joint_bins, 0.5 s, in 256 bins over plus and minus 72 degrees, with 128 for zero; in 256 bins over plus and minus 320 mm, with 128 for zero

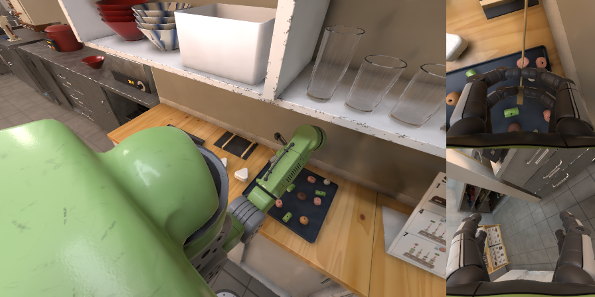R joints 47 -24 66 75 88 125 -8, 215 -615 101, -44 -61 -66, -1 74 -68, 126, tips 18 -74 147, 18 74 147, -18 74 147, -18 -74 147. L joints 12 1 54 66 108 135 -69, 552 385 76, 15 39 -91, 99 1 17, 0, tips 19 6 130, 18 -5 130, -18 -11 131, -18 12 131. Torso joints 673. Base. Head 58 45. Camera 76 69 673, 37 61 -70, 85 -52 0

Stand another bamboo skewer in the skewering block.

128 128 128 128 128 128 128 255 128 128 128 128 128 128 128 128 128 128 128 128 86 120 125 137 106 114 146 0 128 128 129 128 128 128 128 128 128 128 128 128 128 128 128 128 128 128
